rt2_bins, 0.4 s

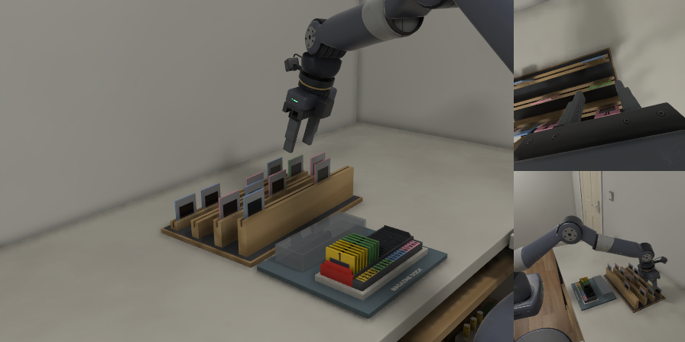R 748 -133 116, 30 6 -95, 20 -98 0, 56. Base. Camera -107 641 458, 75 -58 -33, -62 -78 -3

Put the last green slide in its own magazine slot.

0 127 128 118 128 129 128 126 128 128 128
